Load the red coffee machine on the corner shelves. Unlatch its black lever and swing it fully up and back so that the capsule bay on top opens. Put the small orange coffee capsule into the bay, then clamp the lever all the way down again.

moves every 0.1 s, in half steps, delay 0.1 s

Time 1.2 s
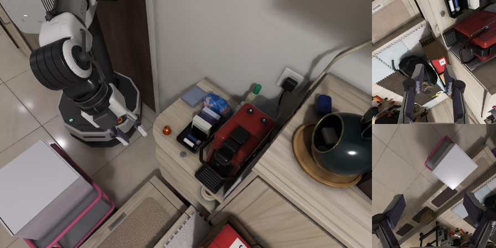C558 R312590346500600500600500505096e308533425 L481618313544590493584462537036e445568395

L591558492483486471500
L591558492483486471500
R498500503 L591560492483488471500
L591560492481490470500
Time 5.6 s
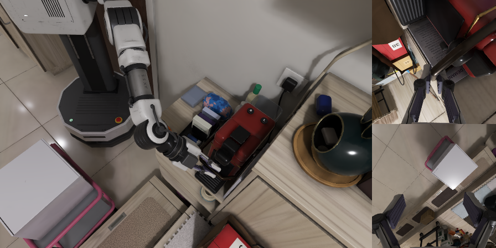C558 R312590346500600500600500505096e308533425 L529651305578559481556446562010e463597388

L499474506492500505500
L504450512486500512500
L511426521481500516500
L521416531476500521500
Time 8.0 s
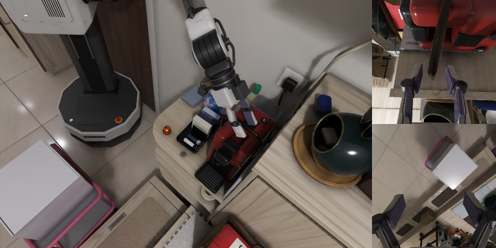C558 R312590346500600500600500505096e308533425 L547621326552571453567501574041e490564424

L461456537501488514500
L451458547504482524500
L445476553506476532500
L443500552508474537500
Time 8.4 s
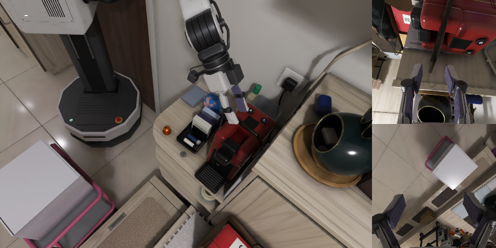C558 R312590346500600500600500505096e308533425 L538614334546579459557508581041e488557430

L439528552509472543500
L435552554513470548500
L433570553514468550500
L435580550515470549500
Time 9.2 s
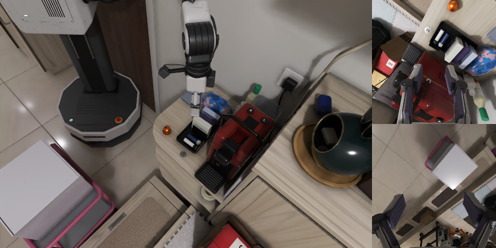C558 R312590346500600500600500505096e308533425 L514641353501599485512515598041e494561434

L443592540513472548500
L445592537512470547500
L447592534510468546500
L452590529507468542500
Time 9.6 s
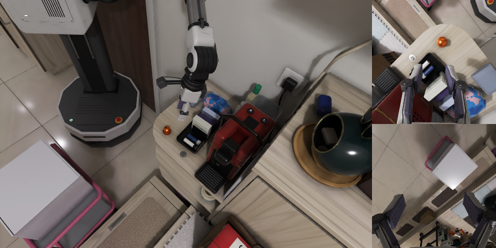C558 R312590346500600500600500505096e308533425 L504658359475596490491508599041e500568433

L462578521504470535500
L473560514501476529500
L484536507500484519500
L493514503499492509500
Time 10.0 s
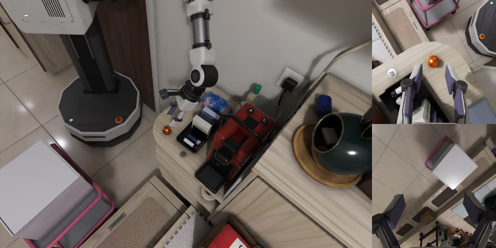C558 R312590346500600500600500505096e308533425 L497673362455588486471500596041e506579433

hold
hold
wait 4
L497498501
hold
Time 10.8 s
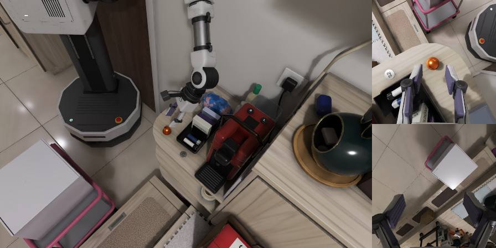C558 R312590346500600500600500505096e308533425 L497674362454588485469500595041e506580433

hold
hold
L493516500
L487534499
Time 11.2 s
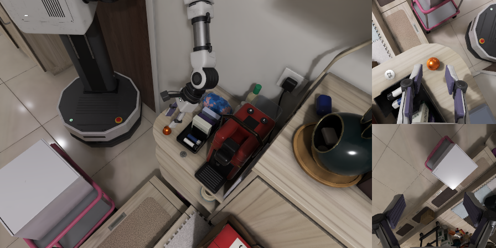C558 R312590346500600500600500505096e308533425 L497674362454588485469500595041e506580432

L485546498
L485546498
L485540498
L487532499
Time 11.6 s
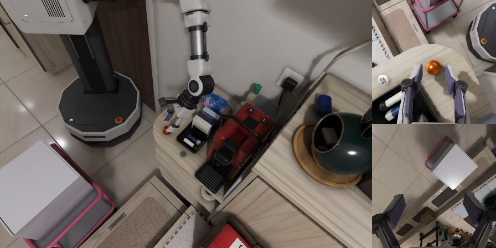C558 R312590346500600500600500505096e308533425 L494684361454588486470500595041e504584426

L493516500
L497504501
hold
hold
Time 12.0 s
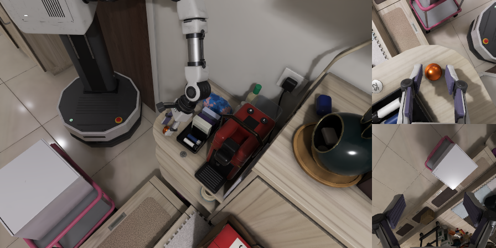C558 R312590346500600500600500505096e308533425 L493687361454588485469500595041e503585424

L498498503500500500481
hold
hold
hold
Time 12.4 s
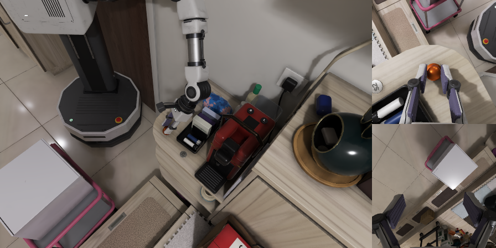C558 R312590346500600500600500505096e308533425 L493687361454588485469500595024e503585424

L499492502
L501468503501500505497
L506438501502500513500
L522414502503500525500
L539402500507498535500
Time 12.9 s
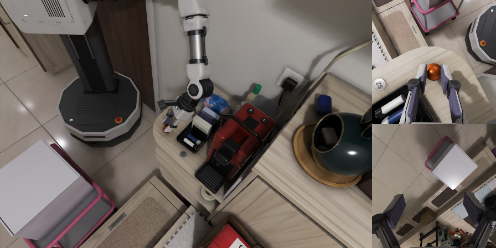C558 R312590346500600500600500505096e308533425 L494679361449585486469497595024e505583428

L557400499506498536500
L567406498504496533500
L571408498501492529500
L574410498497488524500
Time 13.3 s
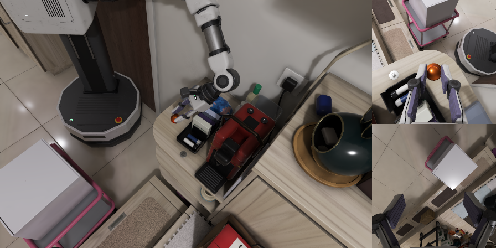C558 R312590346500600500600500505096e308533425 L505662360433573488469487594024e506586428

L574412498495486516500
L575412496494482510500
L572410492493476500500
L571410487492470490500
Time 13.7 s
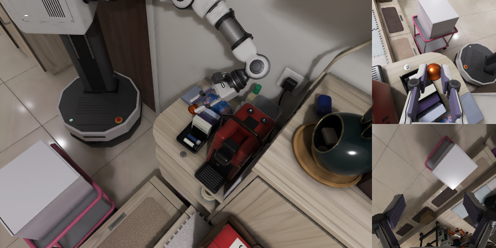C558 R312590346500600500600500505096e308533425 L523642359426563477460486590024e507593426

L571410480494464480500
L568418473493460473500
L563436461492460467500
L560454447491458464500
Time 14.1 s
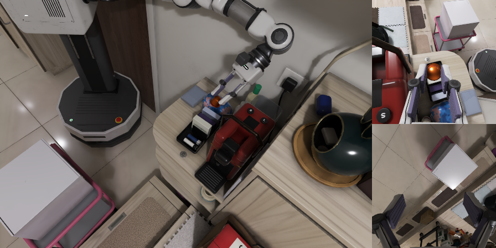C558 R312590346500600500600500505096e308533425 L537626354444571457438498578024e507588428

L555478432490458462500
L549494422491460460500
L538504432496468465500
L525508447498474473500
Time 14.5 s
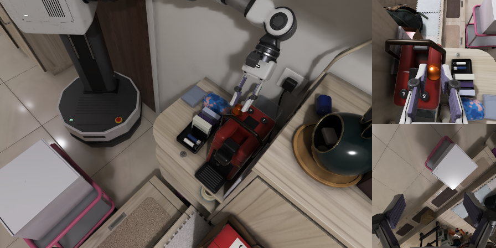C558 R312590346500600500600500505096e308533425 L548622340476579443421519559024e503584425

L513506471498484485500
L503500490498494492500
hold
hold
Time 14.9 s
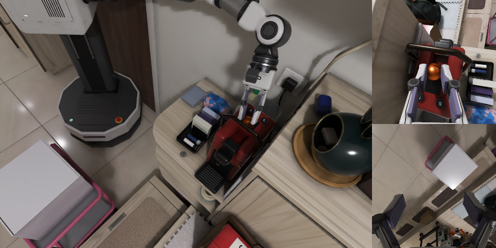C558 R312590346500600500600500505096e308533425 L551624335489580441419527552024e502583424

hold
hold
L495498504
L494498506
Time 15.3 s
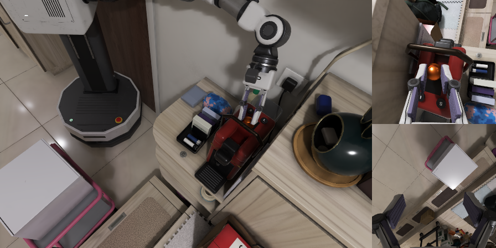C558 R312590346500600500600500505096e308533425 L551624335489580441419527552024e502582424

hold
L495498504
hold
hold
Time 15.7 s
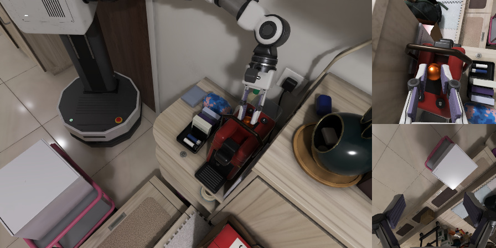C558 R312590346500600500600500505096e308533425 L551624335489580441419527552024e502582424

hold
L486508492
L477518479500498500500
L477526479
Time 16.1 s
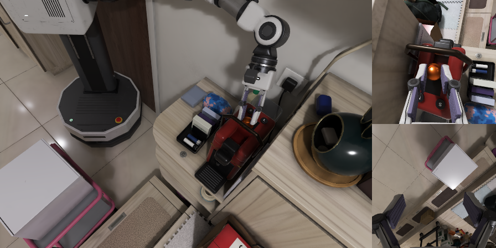C558 R312590346500600500600500505096e308533425 L550624334489580441419527552024e502582424

L486526489
L493526500
L496522502
L495512504
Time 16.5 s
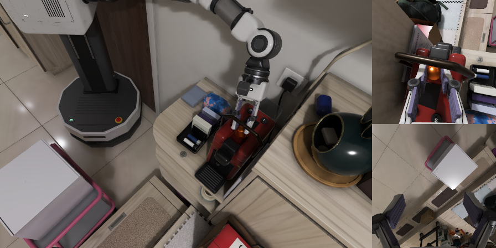C558 R312590346500600500600500505096e308533425 L548631331490580441418527551024e501583423

hold
hold
hold
hold
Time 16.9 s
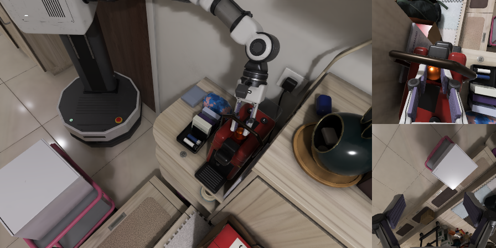C558 R312590346500600500600500505096e308533425 L547632331490580441418527551024e501583423

L498498503
L498498503500500500512
hold
hold
hold
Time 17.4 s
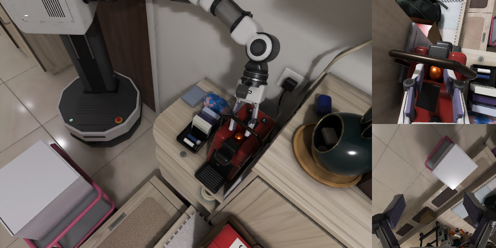C558 R312590346500600500600500505096e308533425 L548632331489580441418527551036e501583422

L497494505
L499482513501504494500
L503470523503510488500
L506460529506518475500
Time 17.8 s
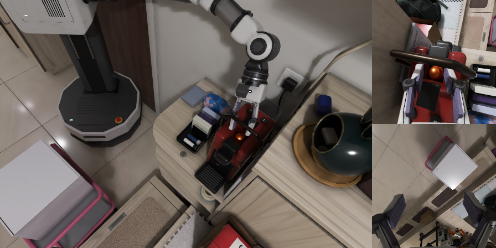C558 R312590346500600500600500505096e308533425 L548631331490580441419528552037e501582423

L508460530509526461500
L506460525512534453500
L500462519513536452500
L496464511515538451500
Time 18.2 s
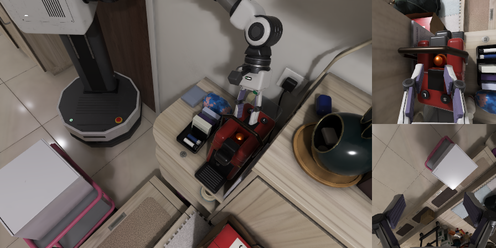C558 R312590346500600500600500505096e308533425 L550624336500584446438542566036e501575428

L491464507515538451500
L485466502516538454500
L480468498516538454500
L480472495516540454500
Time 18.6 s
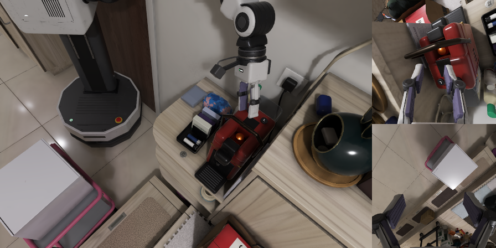C558 R312590346500600500600500505096e308533425 L549617337516587453474549583036e497568429

L479474492516540454500
L480478490516538454500
L479482488513538454500
L480492486515540455500
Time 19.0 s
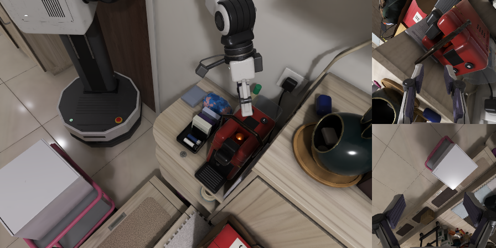C558 R312590346500600500600500505096e308533425 L545612335534584457518539590037e492561430

L484500484518540455500
L490512482518540455500
L496522479517540456500
L503530479515536463500
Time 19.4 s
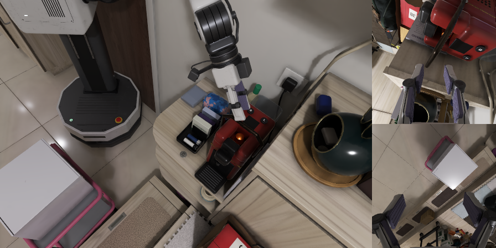C558 R312590346500600500600500505096e308533425 L542613331547576455553517583036e489559428

L511534478513528471500
L517534480507518481500
L518530483
L512516491
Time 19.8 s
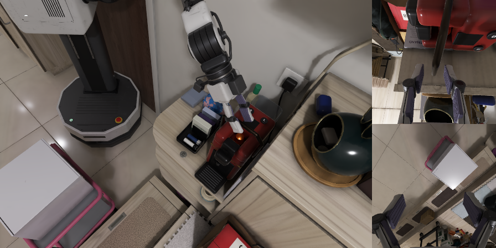C558 R312590346500600500600500505096e308533425 L545621326552571452568500573037e489564423

L503504499
hold
hold
hold
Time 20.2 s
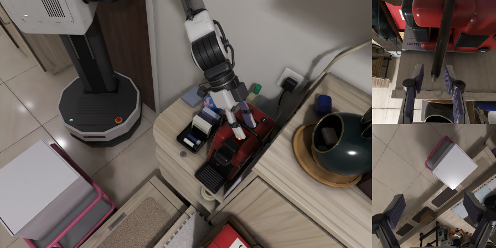C558 R312590346500600500600500505096e308533425 L547622325552571452568500573037e489565423

hold
hold
L499498502
hold
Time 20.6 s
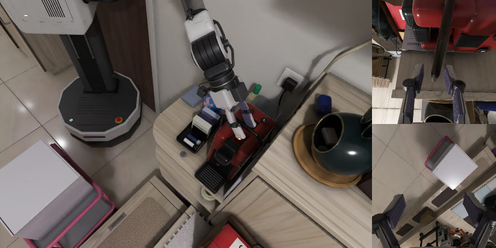C558 R312590346500600500600500505096e308533425 L547622325552571452568500573037e489565423

L498496503
L498496503
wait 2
L498498503500500500464
hold
